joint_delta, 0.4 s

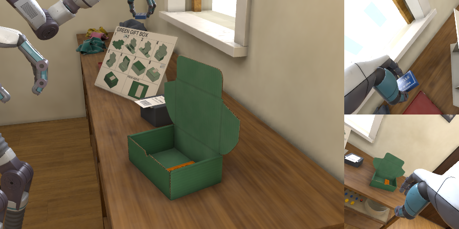R joints -2 45 37 135 68 -73 -5, 478 -428 300, 22 8 -97, 91 33 24, 48, tips 22 24 153, 29 92 155, 5 92 154. L joints 8 49 48 109 52 -91 -14, 467 741 309, -1 16 -99, -100 -10 0, 46, tips 21 -25 153, 30 -91 154, 5 -91 154. Torso joints 515. Base. Camera 895 -1093 535, -14 91 -38, 99 15 -1

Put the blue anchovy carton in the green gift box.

R500500502501501500500500t500501499i500500500m500500500 L544519422564549478524485t502471493i500520495m500510497 B500500500
